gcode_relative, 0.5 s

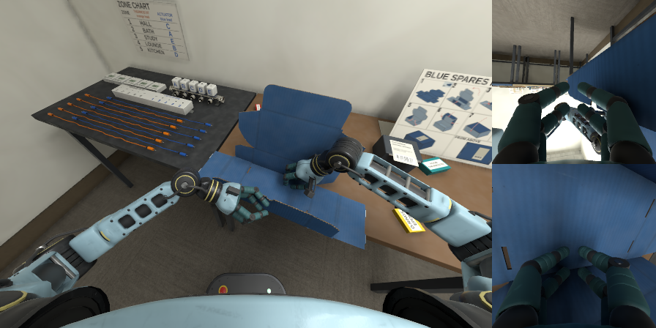R 445 -160 846, 24 34 -91, 24 89 40, 11, tips 18 -14 132, 19 14 131, -19 14 132, -19 -14 131. L 317 -41 890, -15 -88 -46, 99 -16 -1, 10, tips 19 12 131, 19 -14 131, -19 -14 131, -19 13 131. Base. Head 0 52. Camera 126 2 1345, 62 0 -78, 0 -100 0

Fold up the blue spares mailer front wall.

T1 G91 G1 X0.1 Y-0.4 Z-0.1 A0.0 B0.0 C0.0 S30.1
T1 M100 (thumb) 0.5 -1.2 0.0
T2 G91 G1 X40.0 Y-26.1 Z2.2 A6.1 B-1.3 C-0.2 S12.3
T2 M100 (ring) 0.0 -1.3 -0.2
